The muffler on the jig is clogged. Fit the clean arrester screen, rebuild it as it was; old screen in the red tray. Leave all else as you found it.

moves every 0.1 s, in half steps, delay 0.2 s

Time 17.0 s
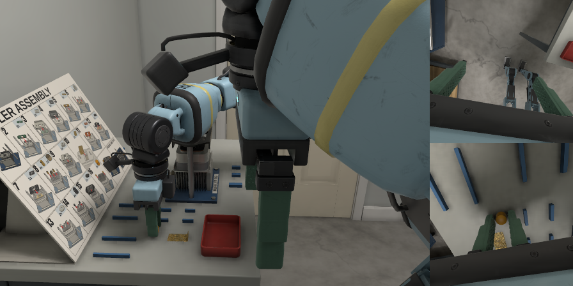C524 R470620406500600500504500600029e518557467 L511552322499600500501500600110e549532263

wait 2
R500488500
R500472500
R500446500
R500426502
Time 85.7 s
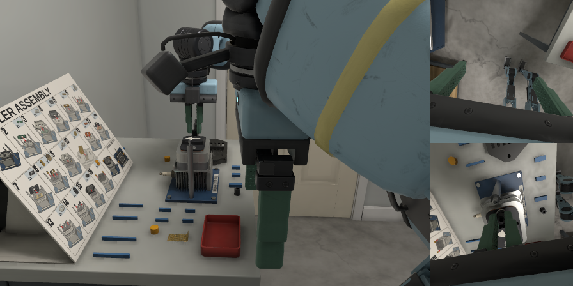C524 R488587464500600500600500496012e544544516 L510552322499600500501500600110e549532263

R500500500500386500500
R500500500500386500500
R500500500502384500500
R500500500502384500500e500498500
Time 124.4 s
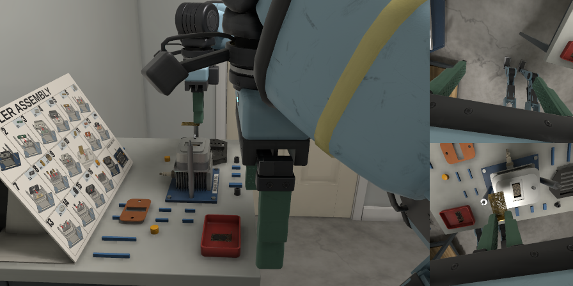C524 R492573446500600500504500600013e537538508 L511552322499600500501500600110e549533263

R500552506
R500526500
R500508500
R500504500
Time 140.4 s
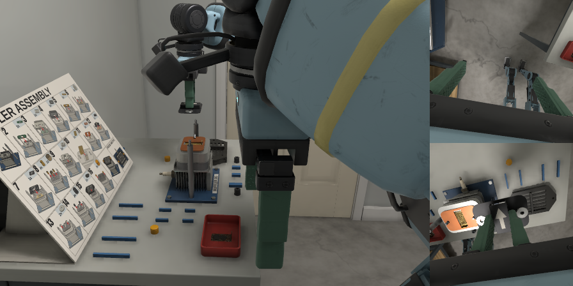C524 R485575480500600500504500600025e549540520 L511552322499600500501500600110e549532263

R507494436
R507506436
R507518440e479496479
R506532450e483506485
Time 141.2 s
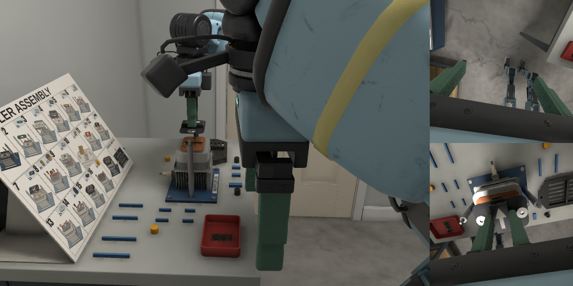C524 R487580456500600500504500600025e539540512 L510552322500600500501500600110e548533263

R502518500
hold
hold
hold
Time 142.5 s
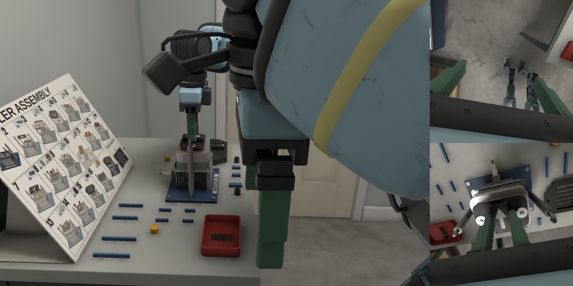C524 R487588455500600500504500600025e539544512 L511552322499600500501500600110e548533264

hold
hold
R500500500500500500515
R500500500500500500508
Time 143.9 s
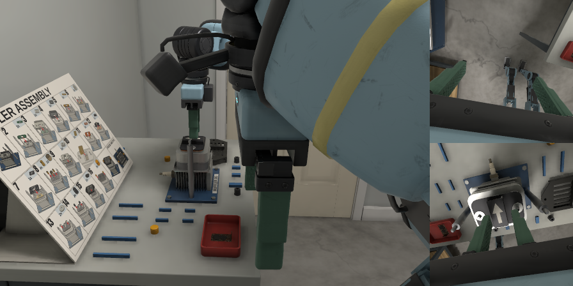C524 R489585457500600500504500600033e540543513 L510552322499600500501500600110e548533264

R565526573500498498500e581506558
R563538571e580510550
R559548567
R557556564
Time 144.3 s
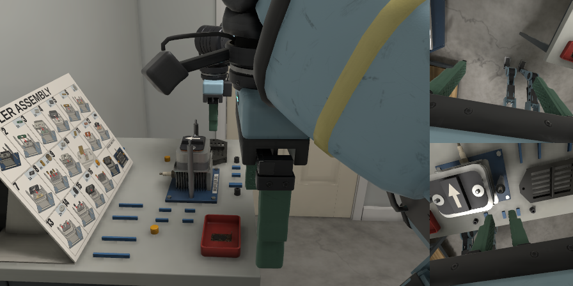C524 R502588472500600500503500600024e554544524 L511552322499600500501500600110e548533263

R553562560
R546572552
R532572537
R519566521500498500500
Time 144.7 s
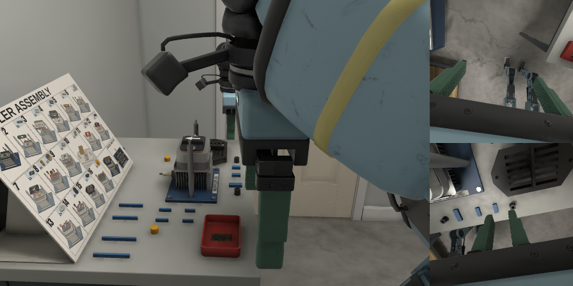C524 R513600485500600500503500600024e572548533 L511552322499600500501500600110e548533263

R508546510
R502526504
hold
hold
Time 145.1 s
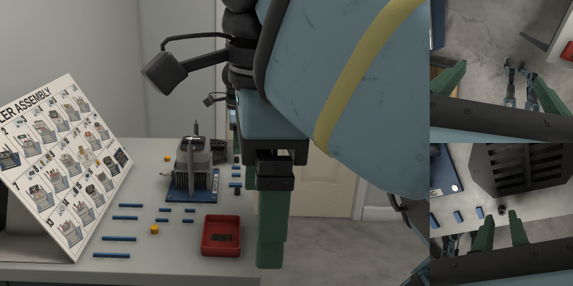C524 R517612489500600499502501600024e579551535 L510552322499600500501500600110e548533263

hold
R500516500
R500530500
R500530500500502500500
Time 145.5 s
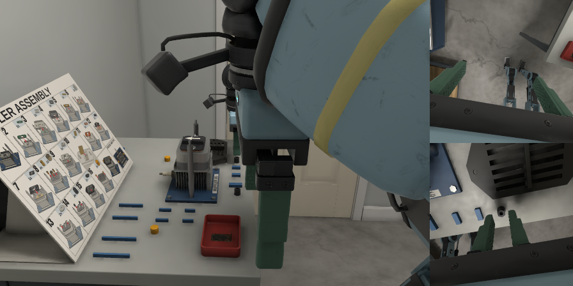C524 R517613489500600500502500600024e579551535 L511552322499600500501500600110e548533263

R500518500
R500508498
hold
hold
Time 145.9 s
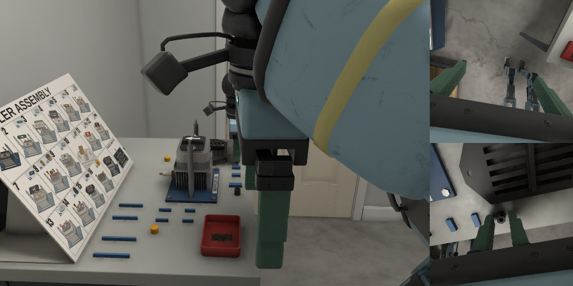C524 R517619489500600500503500600024e579552535 L510552322499600500501500600110e548533263

R500500500500500500476
hold
hold
hold
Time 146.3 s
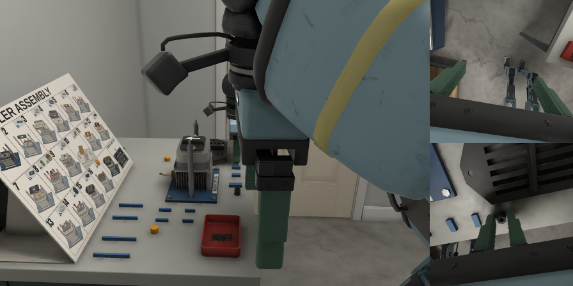C524 R517619489500600500503500600014e578552535 L511552322499600500501500600110e548533263

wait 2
R500492500
R500482500500494500500
R494470494502470500500
R485460487502442500500
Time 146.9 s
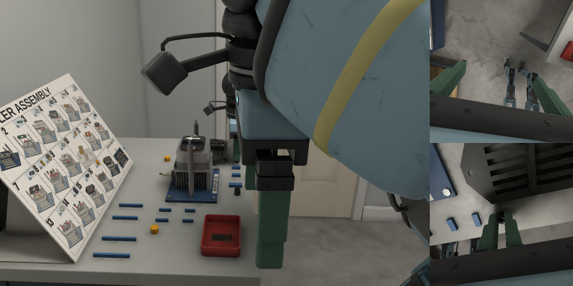C524 R517618489500600500503500600012e579552535 L510552322499600500501500600110e548533263

R477450481500416500500e474488493
R473444477500400500500e465480490
R471444475502392500500
R471444475502392500500
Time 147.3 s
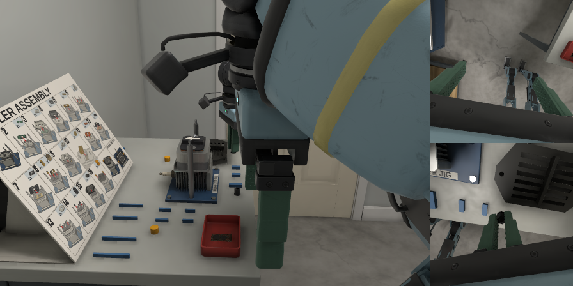C524 R513608486500600500456500590012e575551534 L510552322499600500501500600110e548533263

R471444473500390500500
R471444473500390500500
R469446473502390500500
R467446471502390500500e453480476
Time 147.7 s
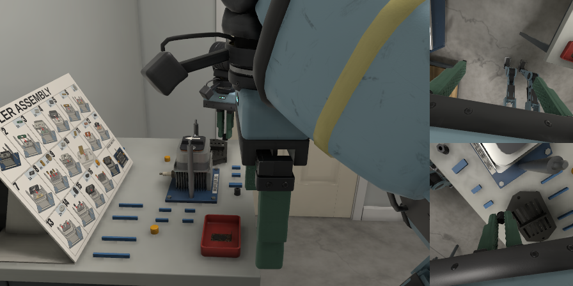C524 R507596481500600500405500530012e567548531 L511552322499600500501500600110e548533263

R467448471500390500500e457478476
R467448469500390500500e457480474
R465452468500392502500e455482470
R463458468502390502500e455484468
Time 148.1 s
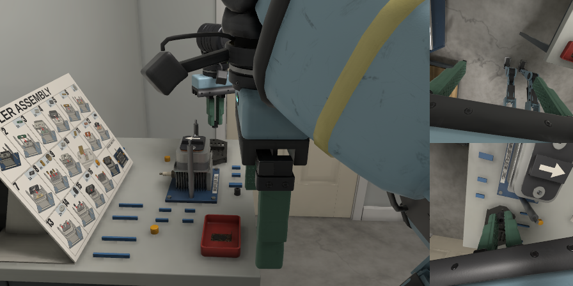C524 R500585475500600500413500451012e558544527 L510552322499600500501500600110e549533263

R461466468500390502500e457490468
R463482470500390500500e461492468
R471506475502392500500
R479522481502394502500
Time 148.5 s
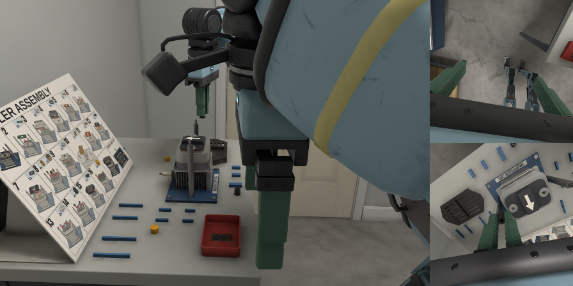C524 R492577467500600500476500403012e548541520 L511552322500600500501500600110e548533263

R490540490500406500500
R494534496500424500500
R498528500500456500500
R500518500
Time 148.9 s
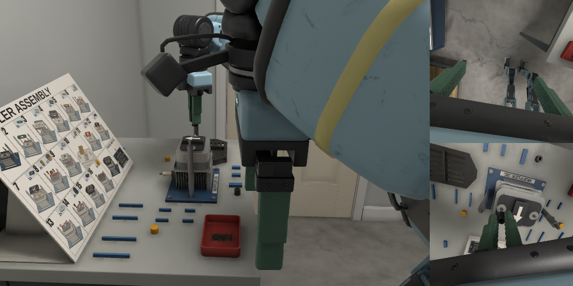C524 R488582464500600500547500412012e543543516 L510552322499600500501500600110e549532263

R500508500
hold
hold
hold
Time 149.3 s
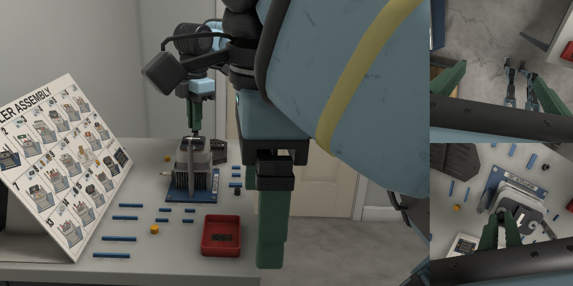C524 R488585464500600500557500418012e543545516 L511552322499600500501500600110e549532263

R502504500
R502510500
R500514500
R500514500
Re502498504
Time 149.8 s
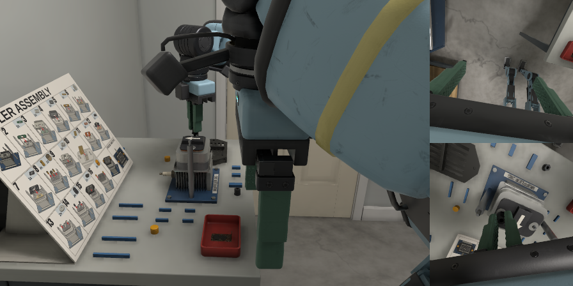C524 R488586464500600500557500418012e544546516 L511552322499600500501500600110e549532263

hold
hold
hold
R502504500500546500500
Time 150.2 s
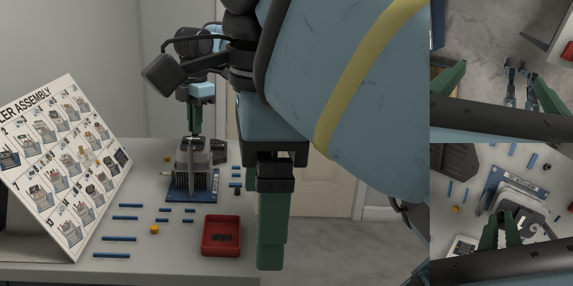C524 R488587464500600500557500418012e544546516 L511552322499600500501500600110e548533263

R500504500500594500500
R500504500498614500500e502496502
R500504500498616500500
R500504502500616498500
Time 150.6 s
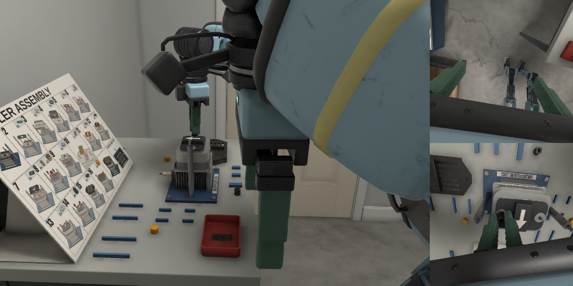C524 R488587464500600500517500401012e544546516 L511552322499600500501500600110e548533264

R500504502500616498500
R500504502498616500500e504496502
R502504502498616500500
R502504502498618498500
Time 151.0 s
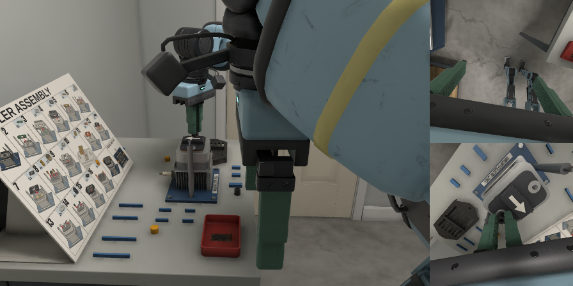C524 R488587464500600500446500416012e544546516 L511552322499600500501500600110e548533263

R502504502500618498500
R502504502500616498500e500496500
R502504502500616498500
R502504502498616498500
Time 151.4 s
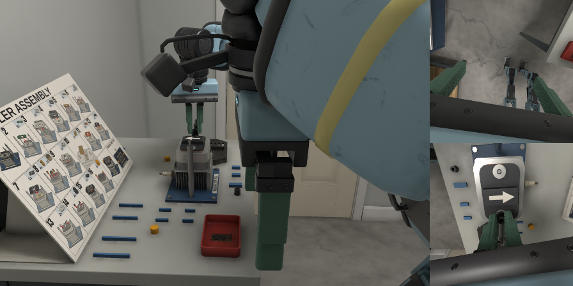C524 R488587464499600500400499497012e544545516 L510552322500600500501500600110e549532263

R502504502498618498500e502498502
R502502502498616498500
R504502502500616498500
R504502502500618498500
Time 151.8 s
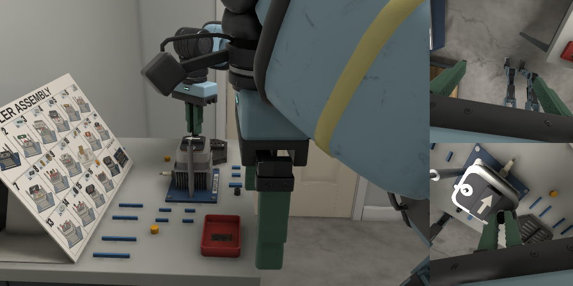C524 R488587464500600500432500573012e544545516 L510552322499600500501500600110e549532263

R504502502500616498500e502494502
R504502502498616498500
R504502502498616498500
R504502500498616498500
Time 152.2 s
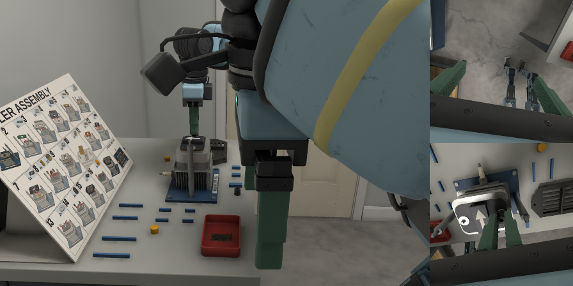C524 R488587464500600500510500599012e544544516 L510552322499600500501500600110e549532263

R504502500498618498500e502496502
R504502500498618498500
R504502500498616498500
R502502500498616498500e500498500
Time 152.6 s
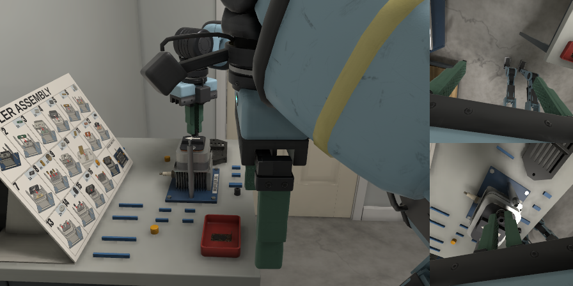C524 R488587464500600500582500557012e544544517 L510552322499600500501500600110e549532263

R502502500500608500500
R502502500500598500500
R502502500498572500500
R502502500498544500514
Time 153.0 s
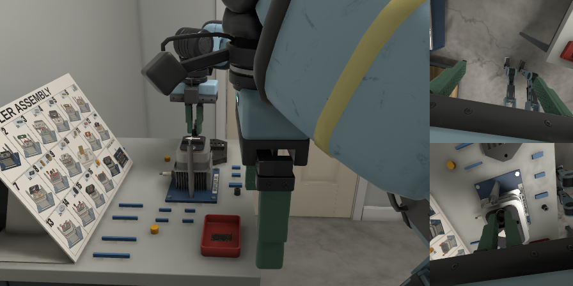C524 R488588464500600500599500488012e544543517 L511552322499600500501500600110e548533263

R502502500500522500508
hold
hold
hold
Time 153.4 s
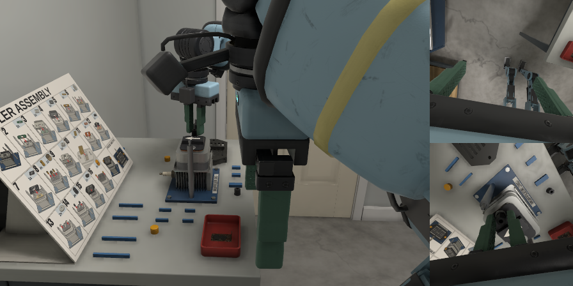C524 R489588464500600500587500452020e544544517 L511552322499600500501500600110e548533263

hold
R500498500500452500500e500496500
R500498500500406500500
R500498500500386500500e498500498
R498500500502384500500
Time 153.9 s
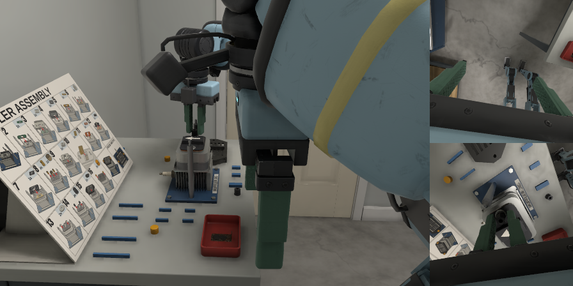C524 R488588464500600500596500473020e544543517 L511552322499600500501500600110e548533263

R500502500502384500500e498500498
R500502500500386500500
R500498500500386500500
R500500500502384500500e498500498
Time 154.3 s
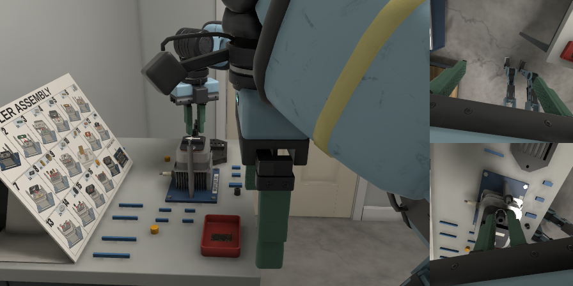C524 R488588464500600500584500555020e544544517 L510552322499600500501500600110e548533263

R500500500502384500500
R500500500500384500500
R500502500500384500500e500500500
R500500500502386500500
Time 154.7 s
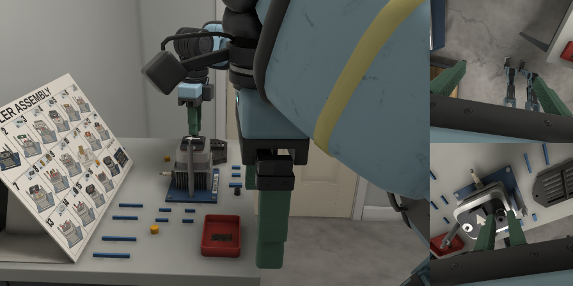C524 R488587464500600500513500599020e544544517 L511552322499600500501500600110e548533263

R500498500502386500500
R500500500500384500500
R500500500500384500500e500500500
R500502500502386502500
